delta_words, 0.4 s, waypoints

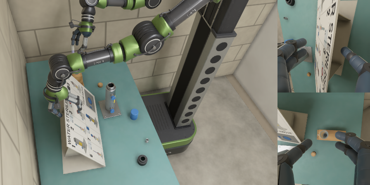R -205 908 999, -37 91 -20, -47 0 88, 45, tips 0 -32 145, 12 31 146, -12 31 146. L -184 923 609, 36 93 -9, -92 34 -21, 68, tips 0 44 146, 12 -41 147, -12 -42 147. Camera 1174, 9 78 62, 99 -12 0

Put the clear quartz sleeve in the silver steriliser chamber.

R right 0t500500500i500501500m500501500 L right 1 up 65 near 9 tipnear 5 tipleft 12 open 1t500500500i500500500m500500500
